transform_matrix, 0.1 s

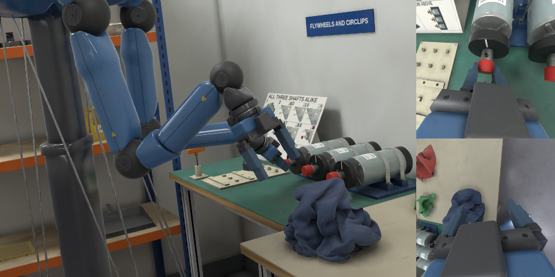R 505 -306 260, 43 -9 -90, -65 -72 -24, 94. L 468 428 80, 47 56 -68, 56 -79 -26, 34. Camera 595 -1547 562, -19 97 -18, 98 17 -11
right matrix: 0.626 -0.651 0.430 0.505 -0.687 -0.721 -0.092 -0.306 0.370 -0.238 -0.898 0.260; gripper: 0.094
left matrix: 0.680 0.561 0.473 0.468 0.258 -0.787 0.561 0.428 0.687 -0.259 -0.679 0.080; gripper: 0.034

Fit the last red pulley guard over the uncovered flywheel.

right matrix: 0.626 -0.651 0.430 0.506 -0.687 -0.721 -0.092 -0.306 0.370 -0.238 -0.898 0.260
left matrix: 0.676 0.562 0.476 0.469 0.259 -0.786 0.561 0.429 0.690 -0.256 -0.677 0.079; gripper: 0.050
